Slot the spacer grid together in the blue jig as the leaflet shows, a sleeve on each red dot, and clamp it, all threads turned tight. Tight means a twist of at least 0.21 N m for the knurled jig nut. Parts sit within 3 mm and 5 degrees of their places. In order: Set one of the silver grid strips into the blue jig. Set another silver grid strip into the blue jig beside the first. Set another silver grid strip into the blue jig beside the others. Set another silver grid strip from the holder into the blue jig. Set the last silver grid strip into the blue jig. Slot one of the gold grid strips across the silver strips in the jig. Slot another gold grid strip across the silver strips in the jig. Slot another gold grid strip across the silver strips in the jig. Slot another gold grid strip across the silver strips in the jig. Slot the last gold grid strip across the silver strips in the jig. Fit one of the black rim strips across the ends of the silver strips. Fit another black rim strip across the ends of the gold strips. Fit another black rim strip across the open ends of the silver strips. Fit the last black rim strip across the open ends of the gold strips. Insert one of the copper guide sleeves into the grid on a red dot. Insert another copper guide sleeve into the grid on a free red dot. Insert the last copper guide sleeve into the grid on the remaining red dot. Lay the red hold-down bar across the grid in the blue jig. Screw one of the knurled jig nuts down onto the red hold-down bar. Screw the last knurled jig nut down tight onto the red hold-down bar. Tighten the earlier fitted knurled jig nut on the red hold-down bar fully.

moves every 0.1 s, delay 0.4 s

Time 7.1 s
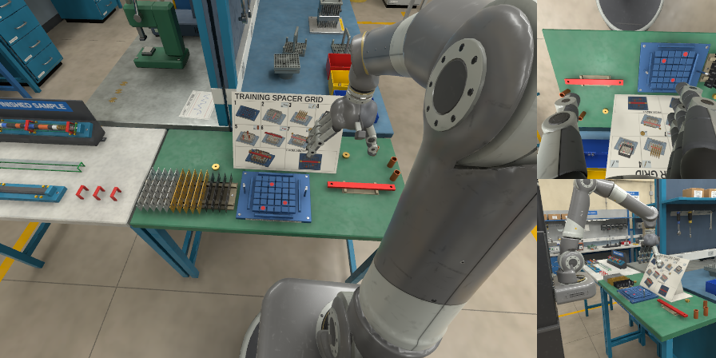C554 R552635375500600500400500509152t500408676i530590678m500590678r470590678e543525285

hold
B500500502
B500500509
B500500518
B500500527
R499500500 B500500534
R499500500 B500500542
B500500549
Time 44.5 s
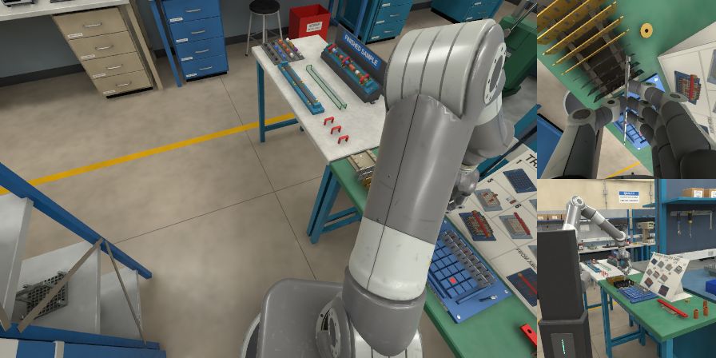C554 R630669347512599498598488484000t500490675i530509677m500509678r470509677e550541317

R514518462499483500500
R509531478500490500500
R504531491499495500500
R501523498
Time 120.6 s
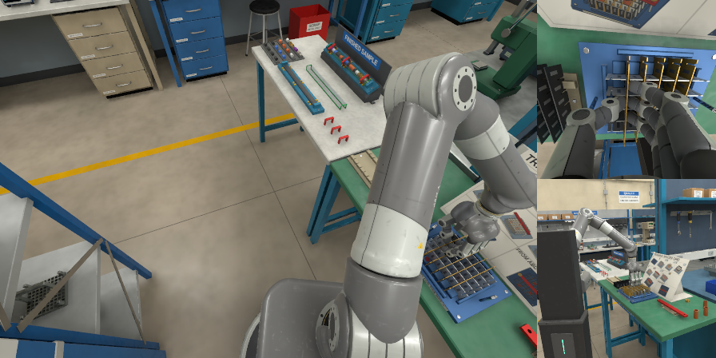C554 R642687324504600492536491407000t500488676i530511678m500511678r470510677e561559332

R495467518t500499500i500501500
R490474534498500500500t500498501r500501501
R486488548497500500500
R484498557497500500500t500498501m500501501
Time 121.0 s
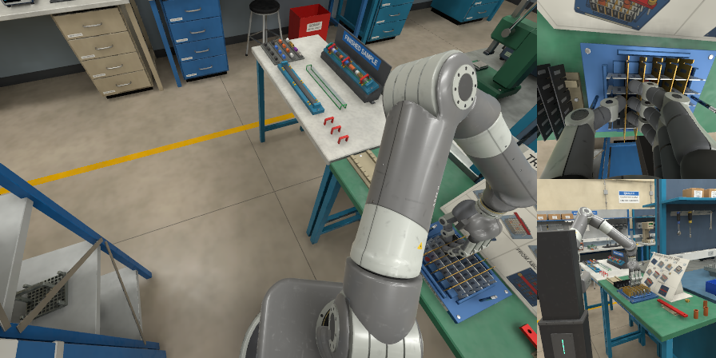C554 R642684324504600492536491407001t500487675i530512678m500512677r470511677e559557331

R483501561498500499500
R483501558498500499500
R484502553498500500500
R488507542499500500500
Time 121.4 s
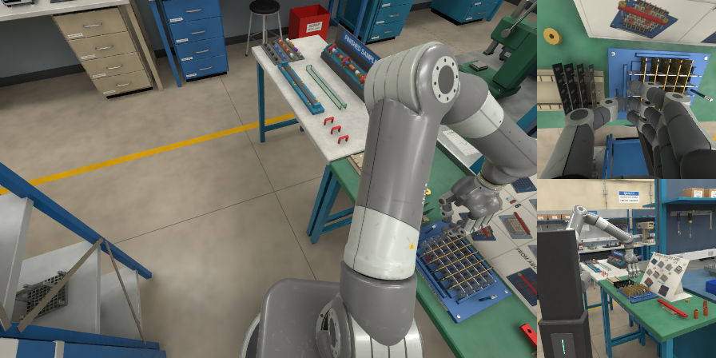C554 R638673338504599490535489407002t500486675i530512678m500512677r470512678e550556332

R494513524
R497513510
R499507503
hold
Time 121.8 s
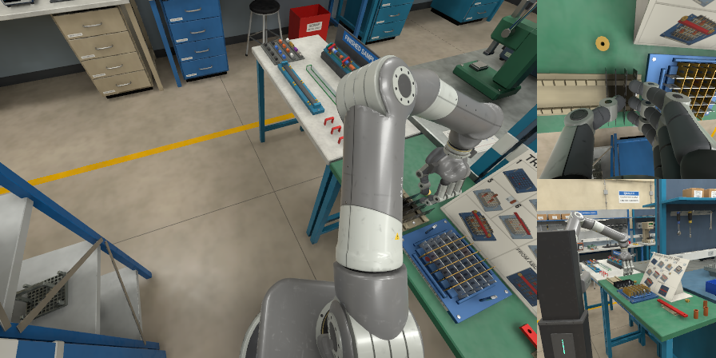C554 R631673363505599486535485408004t500485676i530512678m500513678r470513678e543565339

R501500500500500500500
hold
hold
hold
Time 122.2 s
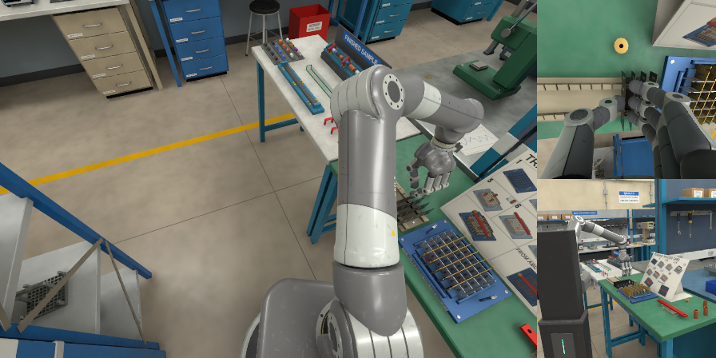C554 R629678370505599486535485408004t500485676i530512678m500513678r470513678e543570342

R500509499
R500518500
R500519500
R500515500
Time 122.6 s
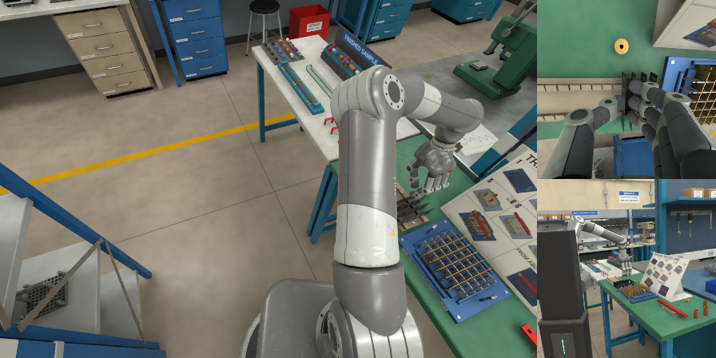C554 R629678370505599485535485408004t500485676i530512678m500513678r470513678e543570342

R500511500
R500509500
R500508501
R499507501
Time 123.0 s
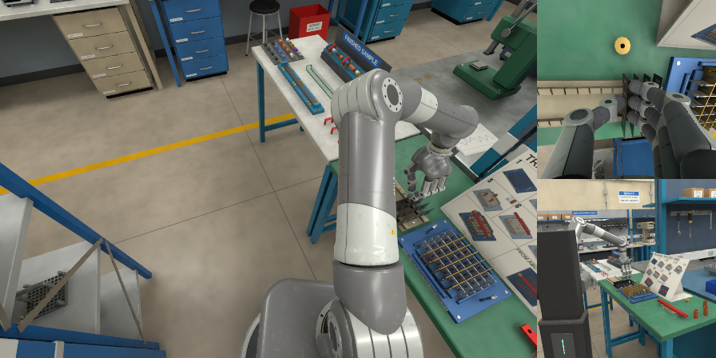C554 R629684370505599485535484408004t500485676i530512678m500513678r470513678e544573343

R499505501
R500503501
R500502500
hold
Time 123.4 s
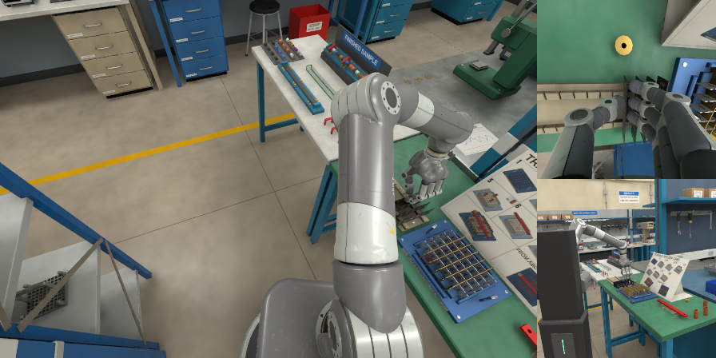C554 R629689370505599485535485408004t500485676i530512678m500513678r470513678e545576345

Ri500501500m500501500
hold
Rt500504500i500496500m500496500r500496500
Rm500495500r500495500
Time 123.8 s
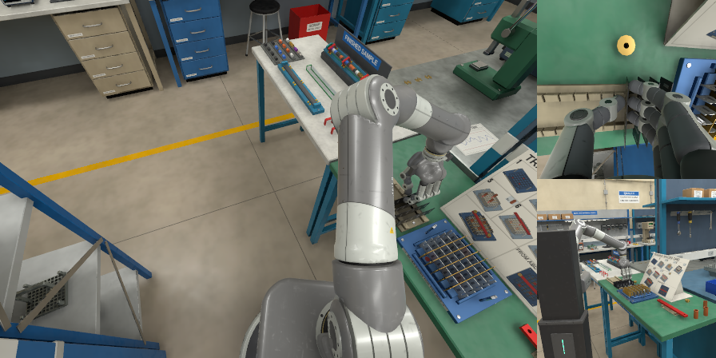C554 R629690371505599486535485408004t500485676i530512678m500512678r470513678e545577345

Rt500505500i500496500m500495500r500495500
Rt500504498i500499499m500498499r500498499
Rt500514493i500494497m500493496r500493496
Rt500523487i500488495m500488494r500488494
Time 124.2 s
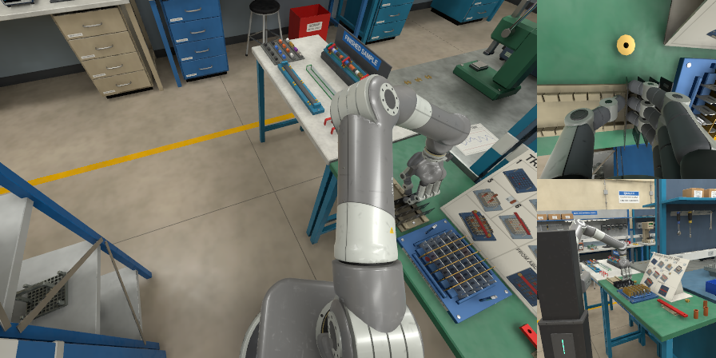C554 R629690371505599485535484408001t500487676i530511678m500511678r470511678e545577345

Rt500525485i500487494m500486493r500486493
Rt500525486i500487494m500486494r500486494
hold
hold
R500496500
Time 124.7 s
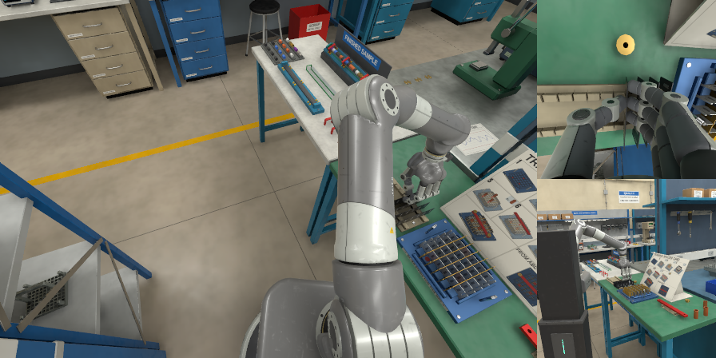C554 R629690370505599485535485408000t500489675i530509677m500509678r470509678e545577345

R500491500
R500485500
R500480499
R500474499
R501470498e496487493
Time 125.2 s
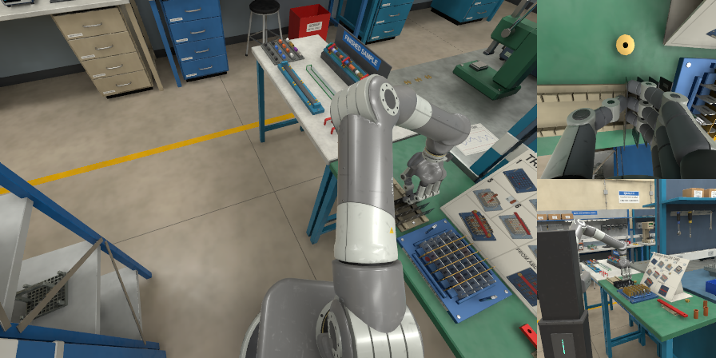C554 R629690370506599486535484408000t500490675i530508677m500509677r470509678e545576345

R506467488e498483490
R511469476e503478487
R517480463501500501500e509478486
R522493453502500501500e515482487
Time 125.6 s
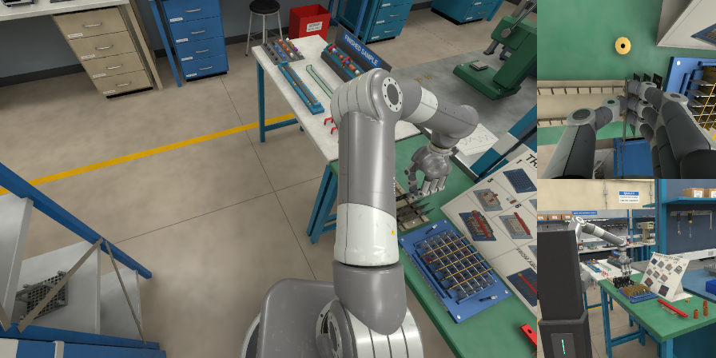C554 R629681370506599486535485408000t500490675i530508677m500508677r470509678e543571343

R524499448502500501500
R524501447502500501500
R520506453
R516512463501500500500
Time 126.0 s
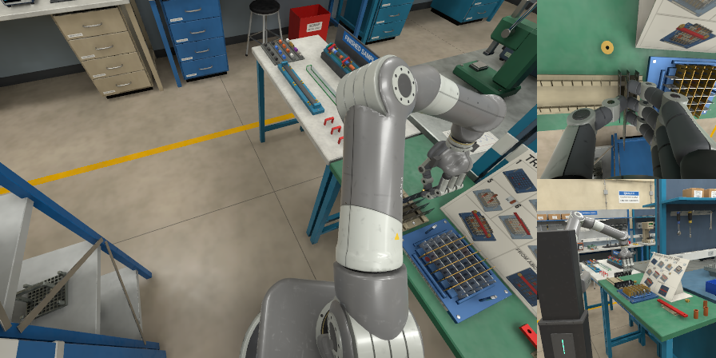C554 R634669360505599487535486408000t500490675i530508677m500508677r470509678e545563337

R510516479
R504516491
R501511498
R500504500
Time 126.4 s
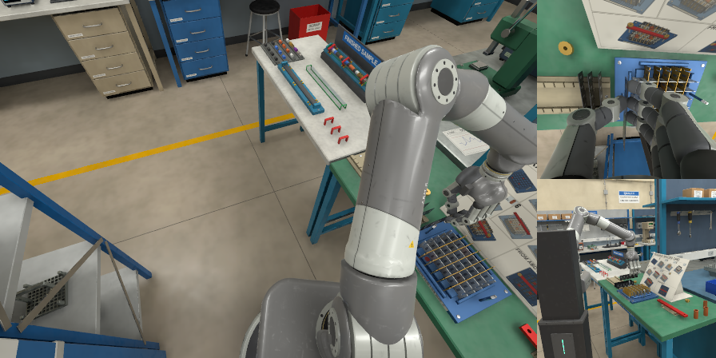C554 R644670338504599490535489407000t500490675i530508677m500508677r470509678e554556332

hold
hold
hold
R500501500500500501500
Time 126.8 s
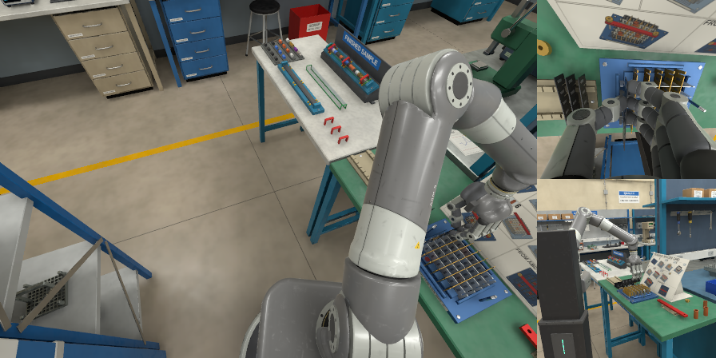C554 R646677332504599491535490407000t500490675i530508677m500508677r470509678e558558332

R500502500501500501500
R500503500
R500504500
R500505500
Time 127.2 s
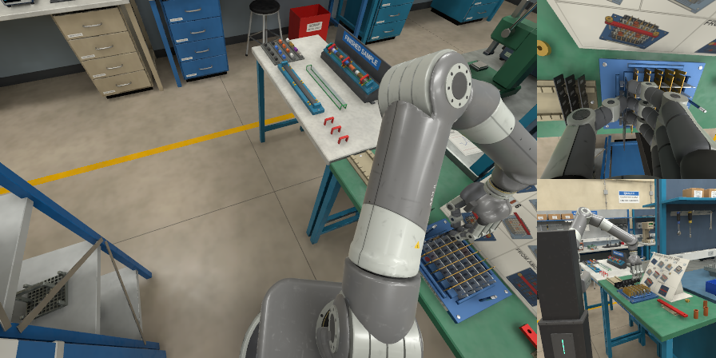C554 R646677332504599491535490407000t500490675i530508677m500508677r470509678e558558332

R500505500
R500505500
R500505500
R500505500
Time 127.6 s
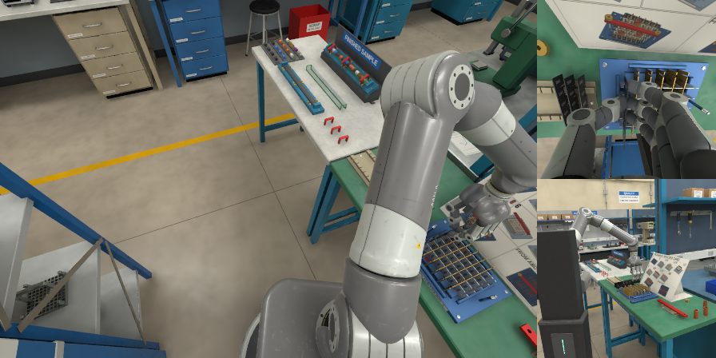C554 R647678332504600491535491407000t500490675i530508677m500508677r470509678e560558332

R500505500
R500505500
R500505500
R500505499
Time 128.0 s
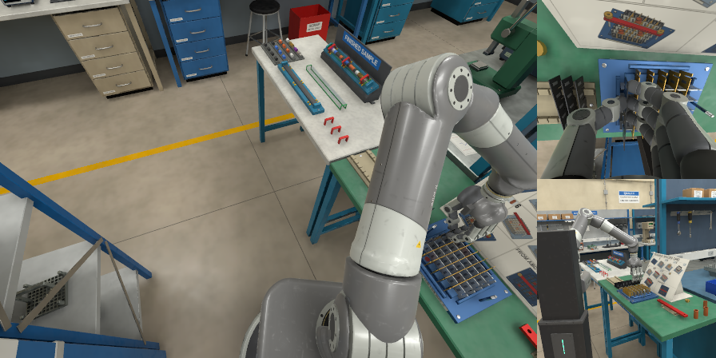C554 R647681332503600491536491407000t500490675i530508677m500508677r470509678e560560333

R500505499
R499505500
R500505500
R500505500
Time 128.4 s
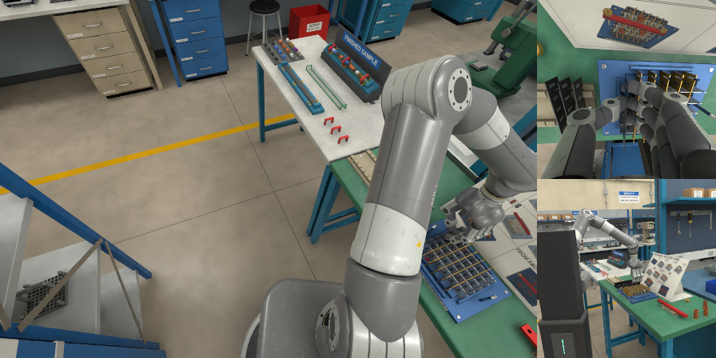C554 R647683332503600491536491407000t500490675i530508677m500508677r470509678e561561334

R500505500
R500504500t500523487i500487494r500486493
hold
hold
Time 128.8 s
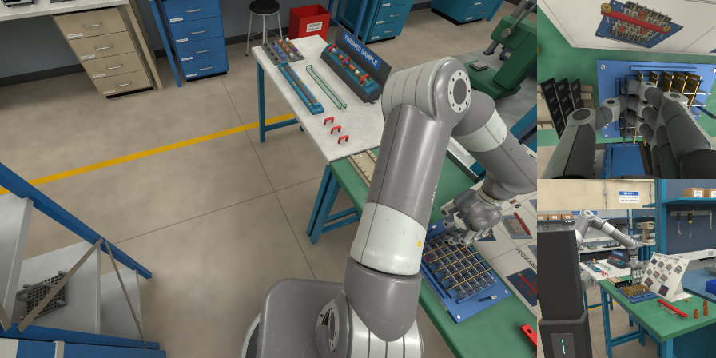C554 R647686332503600491535491407000t500490675i530508677m500508677r470509678e562562334

hold
R500500500t500512494i500493497m500493497r500493497
Rt500501500i500499500m500499500r500499500
Rt500499500i500501500m500501500r500501500
Rt500498500i500502500m500502500r500502500
hold
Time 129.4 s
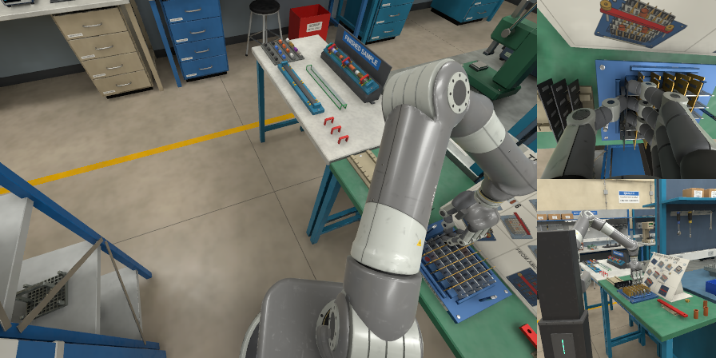C554 R647687332503600491536491407000t500490675i530508677m500508677r470508677e562563335

hold
R500493500
R500482500
R496473504i500501500m500501500r500501500
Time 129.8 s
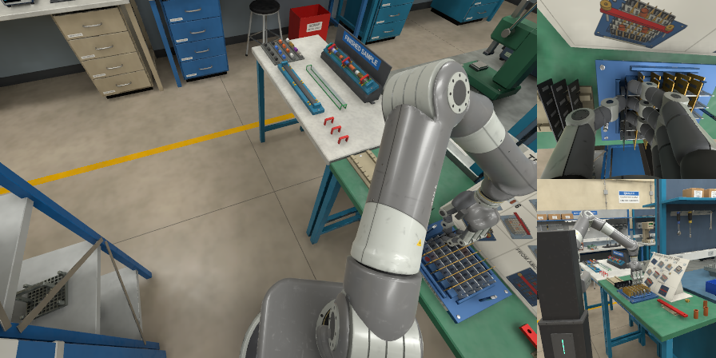C554 R647687332503600491536491407000t500487675i530510678m500510678r470510678e562563335

R490469512t500499500m500502500r500502500
R483475524498500500500i500502500
R474488536497500500500t500498501
R469497544497500499500i500501501
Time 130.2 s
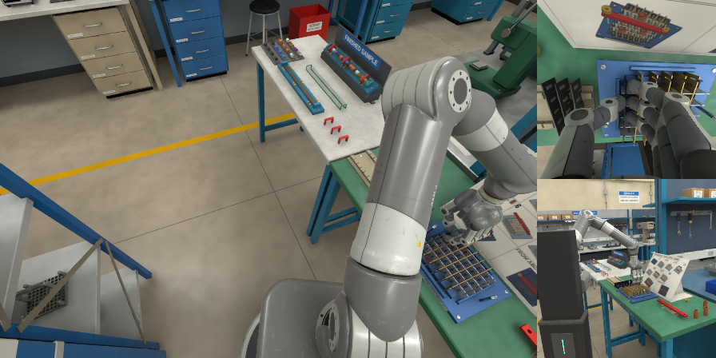C554 R647683332504600491535491407000t500487675i530511677m500511678r470511678e561561333

R467500546497500499500
R470506541497500499500
R477517532
R486524521
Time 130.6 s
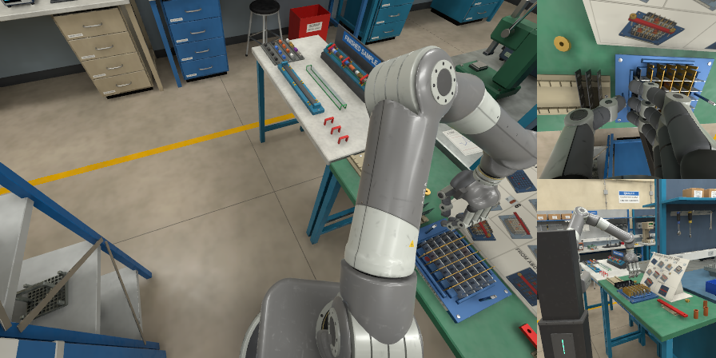C554 R639673342504599490536489407003t500486675i530512677m500512678r470512678e551558333

R494523509500500500500
R498516502
R500507500
hold
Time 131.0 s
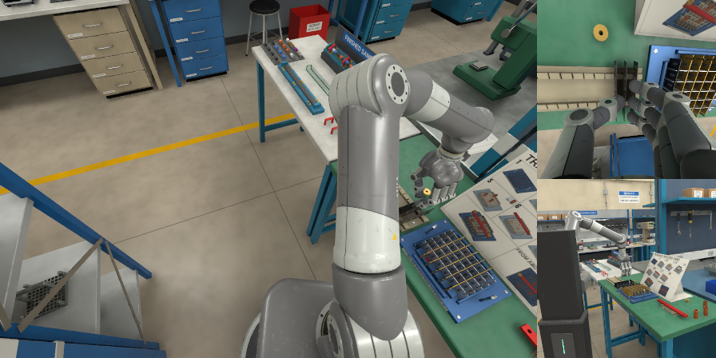C554 R626676360506599485535484408004t500485676i530513678m500512678r470513678e540564338

hold
hold
hold
R500505499500500501500
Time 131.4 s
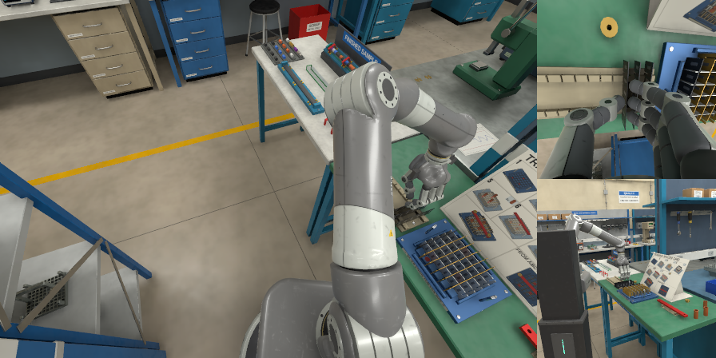C554 R625684362506599485535484408004t500485676i530513678m500512678r470513678e540568341

R500510499
R500511499
R500509500e500507504
R500507501e500506503
